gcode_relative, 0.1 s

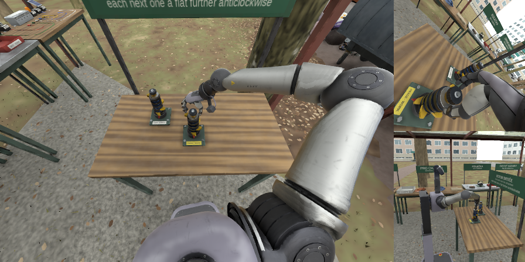R 507 -71 190, 0 1 -100, 52 85 1, 50, tips 12 7 104, 20 70 105, 4 70 105, -9 35 51. Base. Head -11 57. Camera 120 -15 627, 54 -10 -84, -19 -98 0

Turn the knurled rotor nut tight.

G91 G1 X-0.2 Y-0.5 Z1.6 A0.0 B0.0 C0.0 S50.7
M100 (ring) 0.0 -0.4 1.0
